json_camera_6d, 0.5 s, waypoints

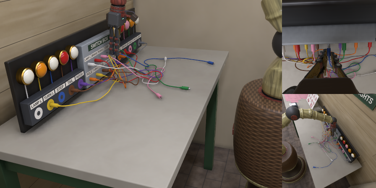R -116 -199 1409, -9 88 47, 36 -41 84, 12. Base. Camera 1331, -4 -91 -42
{"arm": {"position": [-0.116, -0.199, 1.409], "rotation": [-0.927, -0.246, 0.282, 0.363, -0.406, 0.839], "gripper": 0.012}, "base": [0.000, 0.000, 0.000]}

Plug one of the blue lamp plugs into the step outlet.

{"arm": {"position": [-0.124, -0.200, 1.411], "rotation": [-0.927, -0.242, 0.285, 0.363, -0.399, 0.842], "gripper": 0.007}, "base": [0.000, 0.000, 0.000]}
